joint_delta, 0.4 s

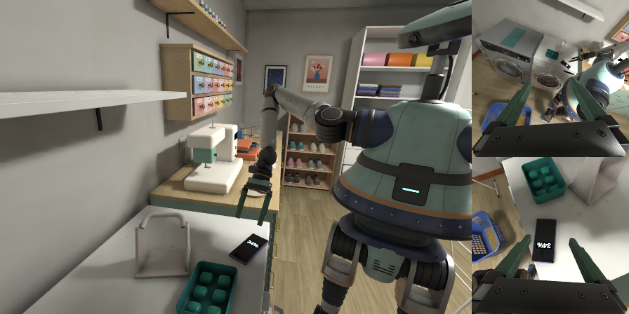R joints 55 124 -111 140 6 -16 -99, 236 -419 99, 59 2 -81, -11 -99 -10, 80. L joints 45 111 2 95 -17 98 -15, 253 326 579, 28 -77 -58, -77 -54 35, 80. Torso joints 439. Camera 849 -118 532, -82 -48 -30, -52 86 3

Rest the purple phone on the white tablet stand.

R554458404532408392493500 L501500499501500500500500
